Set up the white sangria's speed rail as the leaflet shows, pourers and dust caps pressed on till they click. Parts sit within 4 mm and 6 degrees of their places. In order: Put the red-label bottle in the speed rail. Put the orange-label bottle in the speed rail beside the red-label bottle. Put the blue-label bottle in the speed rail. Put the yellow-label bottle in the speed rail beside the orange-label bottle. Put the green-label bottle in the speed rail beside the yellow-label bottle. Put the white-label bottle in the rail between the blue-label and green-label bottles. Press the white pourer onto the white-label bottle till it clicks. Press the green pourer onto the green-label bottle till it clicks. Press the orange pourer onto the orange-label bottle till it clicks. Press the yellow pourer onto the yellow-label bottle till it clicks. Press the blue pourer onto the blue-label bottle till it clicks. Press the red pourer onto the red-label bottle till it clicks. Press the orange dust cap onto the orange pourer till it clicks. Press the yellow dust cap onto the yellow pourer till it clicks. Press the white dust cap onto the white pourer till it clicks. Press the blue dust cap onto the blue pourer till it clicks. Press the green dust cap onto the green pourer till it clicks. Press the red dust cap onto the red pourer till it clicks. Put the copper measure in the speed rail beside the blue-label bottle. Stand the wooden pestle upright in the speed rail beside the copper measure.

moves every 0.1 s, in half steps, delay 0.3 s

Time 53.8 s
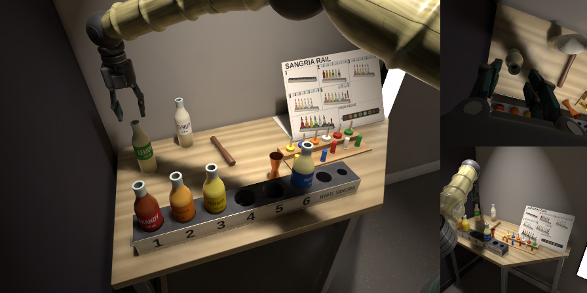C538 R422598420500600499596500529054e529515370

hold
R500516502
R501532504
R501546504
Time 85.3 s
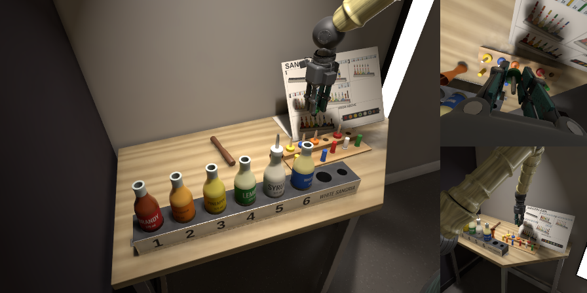C538 R567614442501600500595500532028e638475387

R423476433e446474478
R429476430e449474473
R432474425500502500500e453474469
R437472420
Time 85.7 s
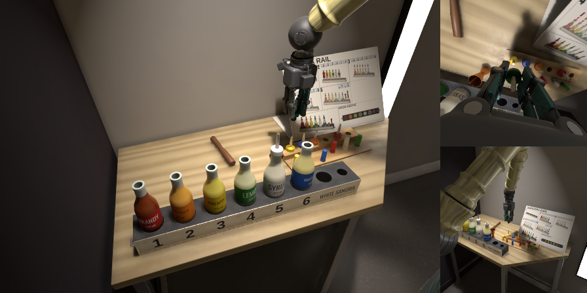C538 R547610430500600500595500531028e623470384

R441470418
R445470415
R449472415498502500500e468474462
R451472416e472476464
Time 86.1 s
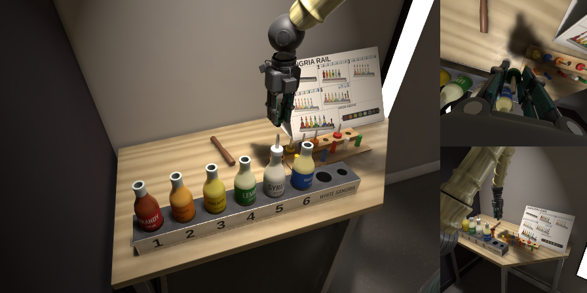C538 R532604414500600501595499531028e611463376

R451472414e468476460
R448472413e465476457
R449476415e465480457
R454480422e468484460
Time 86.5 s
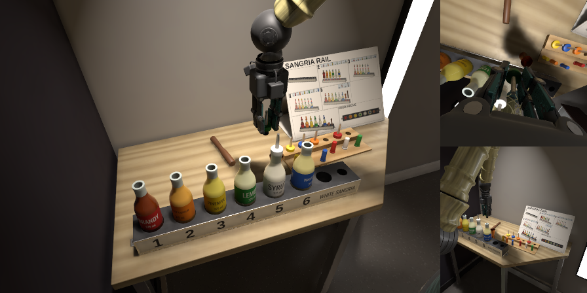C538 R520598395500600500596500530028e603456366

R465486443498502500500e475488471
R476494461e483494484
R487502478e489500496
R495504491
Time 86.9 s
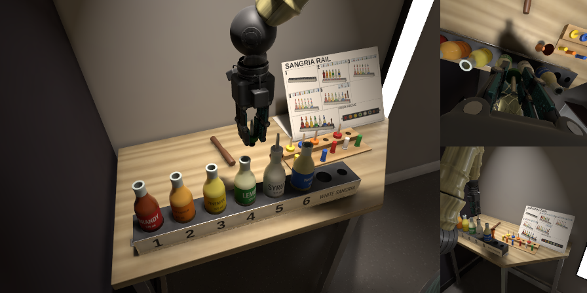C538 R509593376500600500596499530028e594451356

R497502496
hold
hold
hold
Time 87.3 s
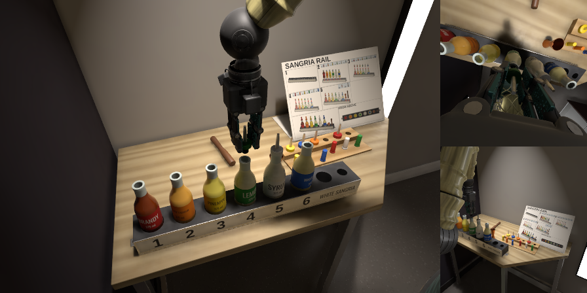C538 R505592370500600500596500529028e591451354

hold
R502514498502500502500
R501526496503500504500
R499528496503500504500
R500526500
R500528500
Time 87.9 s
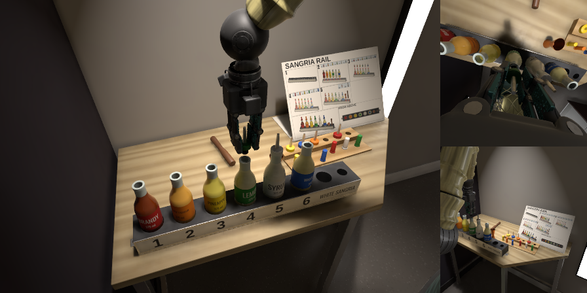C538 R505594370500600500596500529028e590451353

R500528500
R500526500
R500522498
R500520498
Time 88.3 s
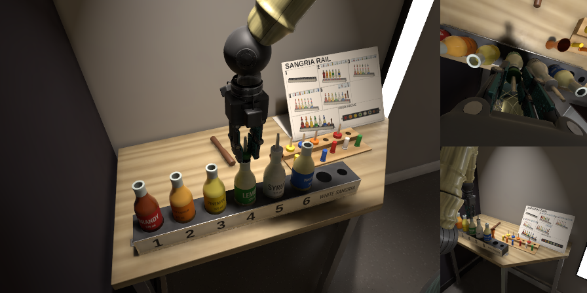C538 R505600370498600501596501529028e586452353

R502518500e493508507
R502510500e501506508
R502504500e502502502
R500500498e502500500
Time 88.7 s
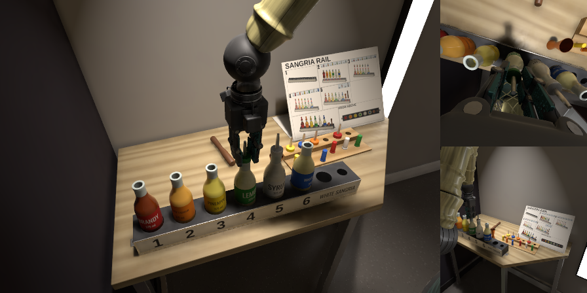C538 R505602370498600502596501529028e583453354

R500498498
hold
hold
R500496500500500500518
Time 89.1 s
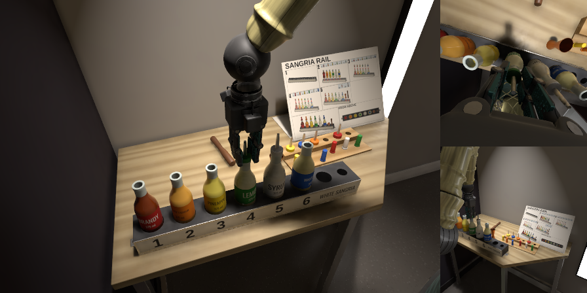C538 R505602370499600501596501529028e584453354

hold
R500494498
R500492500
R500472500
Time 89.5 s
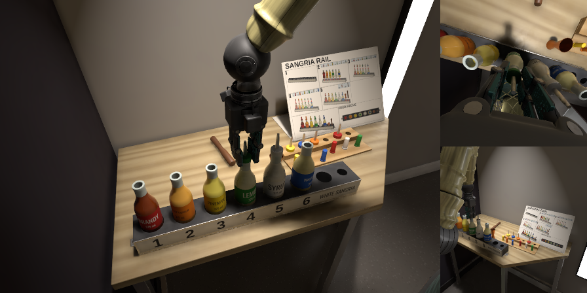C538 R505602370499600501596501529031e584453354

R502446500
R506420501e559476489
R511404506e573476489
R523404521
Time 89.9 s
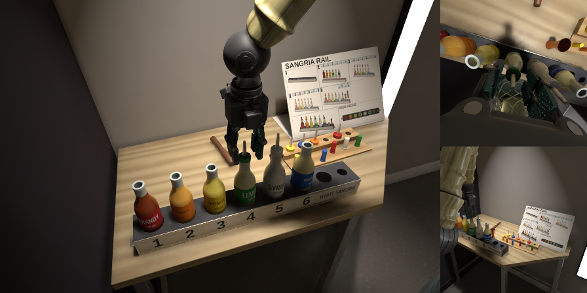C538 R505599370499600501596501529046e587452353

R535418533
R552454551498498498500
R565490567e566510533
R568522573e555518540
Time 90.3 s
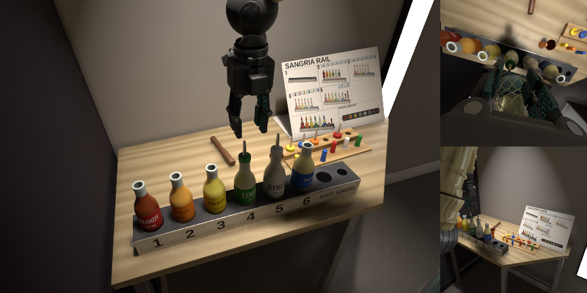C538 R508579372498600502596501529046e602446350

R565540571e540520538
R562550565502498498500e532522538
R562554563502498498492
R562556563
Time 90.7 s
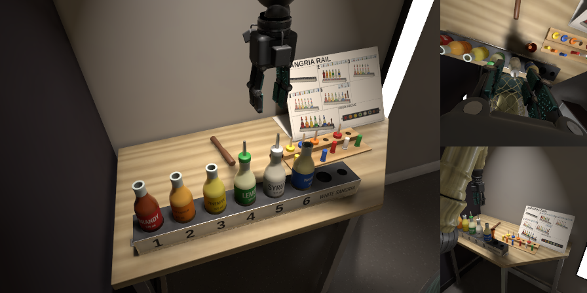C538 R521575386498600500595501530046e617448355

R560558564500498500500
R558560562e525534545
R560562560e523534543
R560564560e518534542
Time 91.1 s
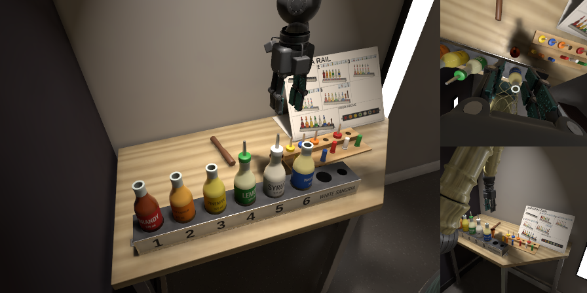C538 R534585398499600500595501531043e624453364

R557564558502498498500e516536540
R555564558e516540540
R556564560
R555566558
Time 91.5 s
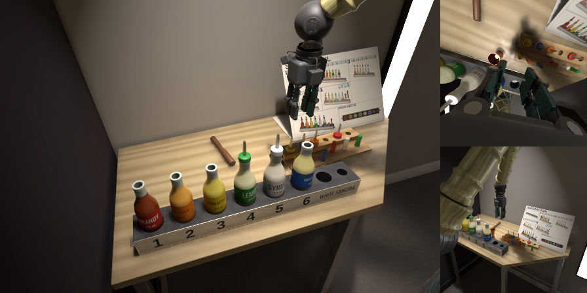C538 R549600414499600500595501531038e630461374

R555566556
R553566555500498500500e518546542
R548562551e520548539
R536550539e510536529
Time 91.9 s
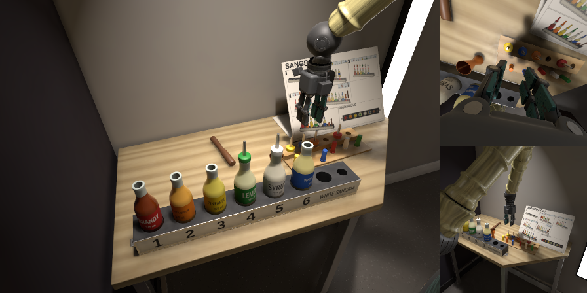C538 R561615427499600500595501532038e634471383

R522534523502500498500e503524518
R509518509e498512510
R503508504e494504503
R502504502
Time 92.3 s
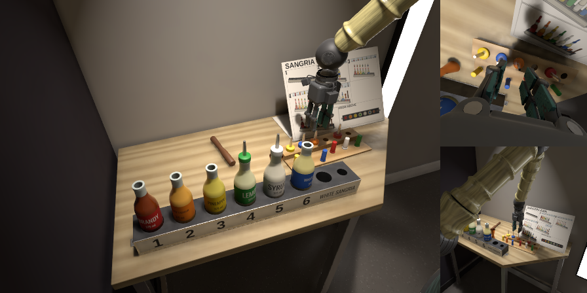C538 R572628438499600499594501533038e639480392

hold
hold
hold
hold
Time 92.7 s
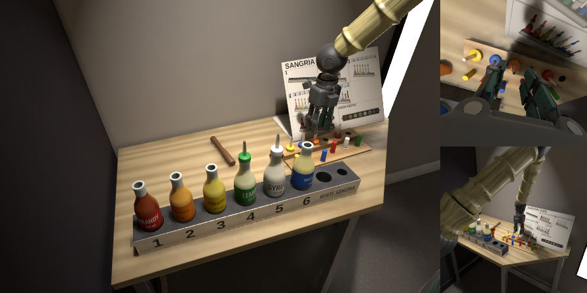C538 R573631440500600500594500533038e638483393

R498516500
R498536502
R499552504
R500556502
R500548498e485526520
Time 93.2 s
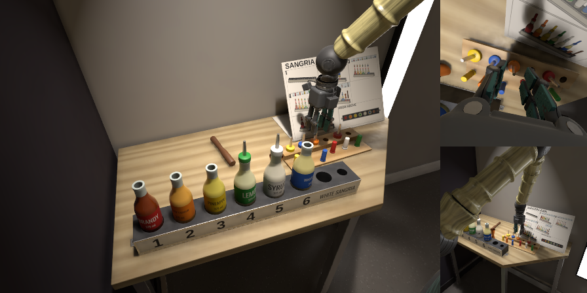C538 R574633440500600500594500533038e637483394

R500532498
R500516498
hold
hold
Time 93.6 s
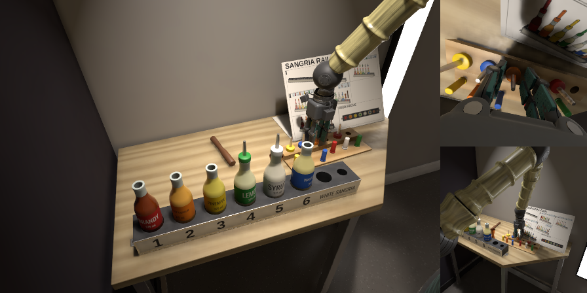C538 R573645440500600500594500533038e632489399

R500498500500500500462
hold
hold
hold
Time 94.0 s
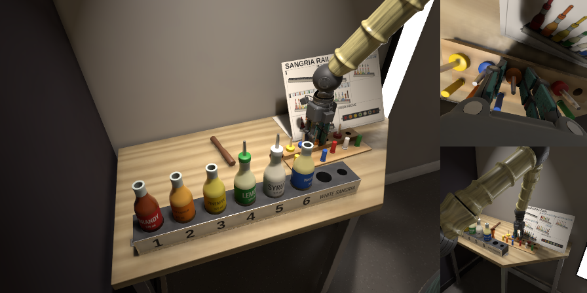C538 R573646440500600500594500533038e631490399

hold
hold
R500472500
R498444498
R490420489
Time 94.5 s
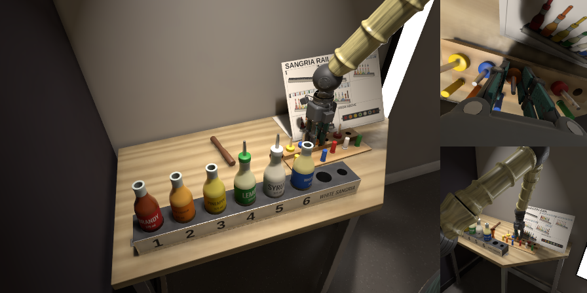C538 R574646440500600500594500533028e632491400

R479408483500500500500e527452462
R464410473e514452461
R452422463e492454463
R438436453e473458466
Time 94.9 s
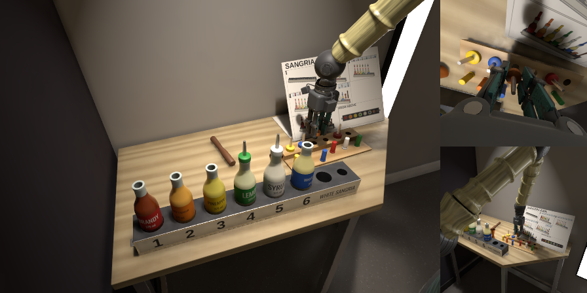C538 R572633439500600500594500533028e635484395

R427446446500502500500e463462471
R424456441
R422466441
R420472441e446478480
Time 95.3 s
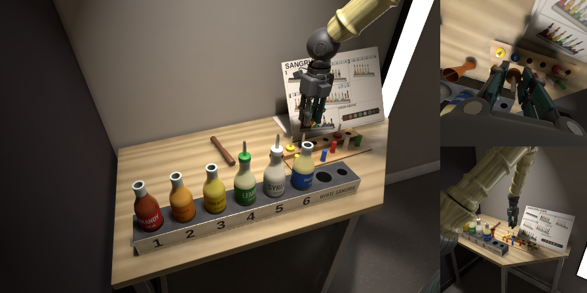C538 R560617430500600500594500533028e634474386

R420476439498502500500e446482480
R420478439e442484478
R418478440e442484478
R418478440e442484476
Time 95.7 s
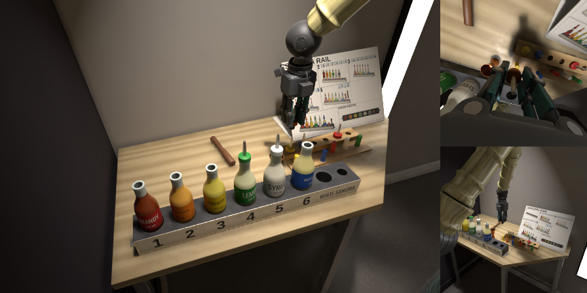C538 R545610419500600501595499532028e622466380

R420478439e442486474
R420478439e444488474
R420478439500502500500e444490474
R420478439
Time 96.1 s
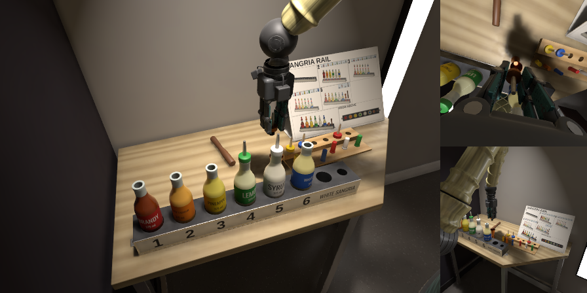C538 R527605405500600500595500532028e608462375

R418478440
R418478440
R420478439498502502500e449498471
R420478439e449500473
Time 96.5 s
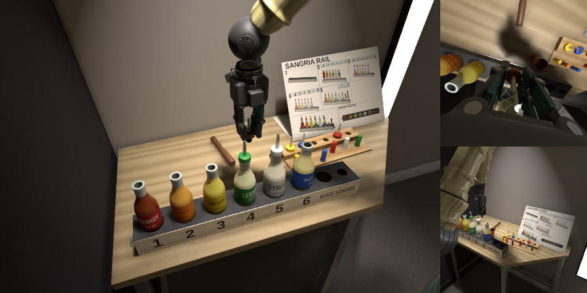C538 R507599390501600500595499531028e594459368

R420480439e447502470
R418480440e445502468
R418482440e445504468
R422486441500502502500e445508468
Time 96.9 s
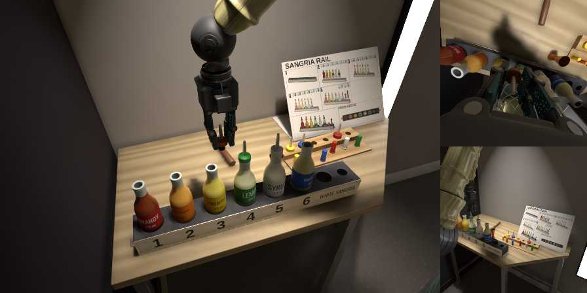C538 R489595376500600500595500530028e581458360

R429492446e447510470
R445498458e456510478
R464504473e470510488
R482508487
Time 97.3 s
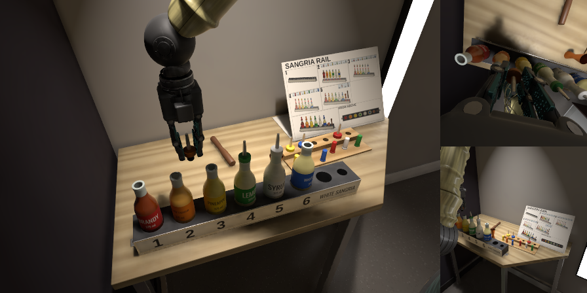C538 R471591363500600500596500529028e568459353

R493506495
R498504498500500500500
hold
hold
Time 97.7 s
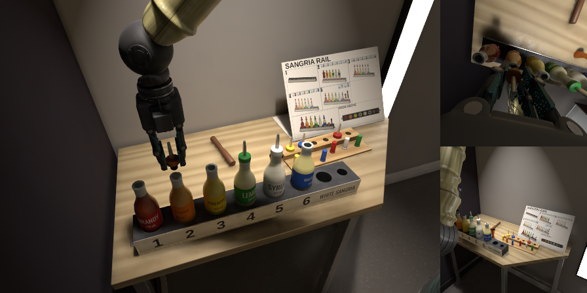C538 R464592358500600500596500529028e561461349

hold
hold
R502514498
R502526498500500502500
R500530498
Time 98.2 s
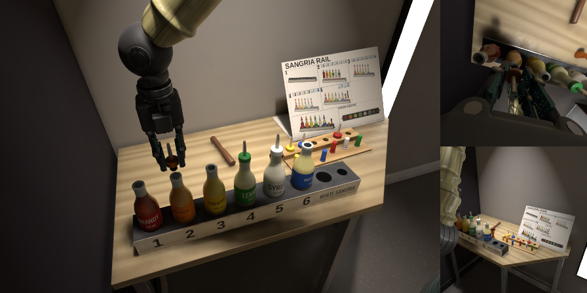C538 R464593358500600500596500529028e560462349

R500526500
R502526500
R500528500
R500528500
